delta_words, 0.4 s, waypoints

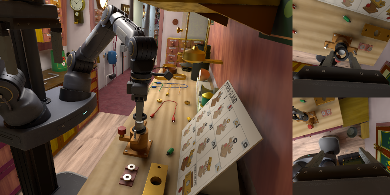R -238 104 431, 0 100 0, -36 0 -93, 110. L -9 310 599, -1 100 0, -7 0 -100, 45. Base. Camera 453, 2 38 92, 100 -4 0

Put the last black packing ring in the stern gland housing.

R right 0 L down 7 tipaway 0 close 1 B500500500
